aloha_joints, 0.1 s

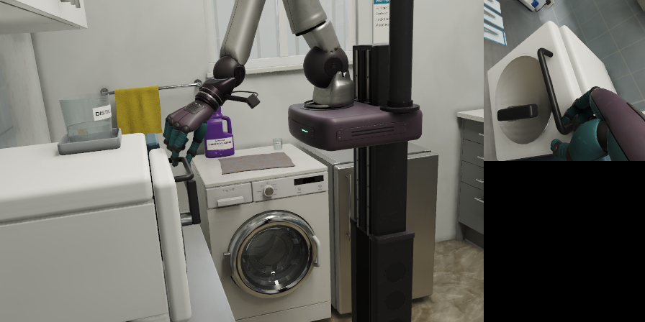R joints 2 21 14 134 -18 -24 -20, 466 121 309, 33 -11 -94, 70 69 17, 13, tips 15 28 124, 15 67 126, 6 43 74, -10 40 66, -21 39 60. Torso joints 973. Camera 539 1111 564, -20 -94 -26, -97 23 -7
[0.033, 0.371, 0.250, 2.345, -0.316, -0.424, -0.350, 0.13, 0.015, 0.028, 0.124, 0.015, 0.067, 0.126, 0.006, 0.043, 0.074, -0.010, 0.040, 0.066, -0.021, 0.039, 0.060, 0.973]

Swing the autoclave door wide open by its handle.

[0.027, 0.392, 0.241, 2.342, -0.310, -0.443, -0.363, 0.07, 0.014, 0.032, 0.124, 0.015, 0.062, 0.126, 0.006, 0.044, 0.074, -0.010, 0.040, 0.066, -0.021, 0.039, 0.060, 0.973]
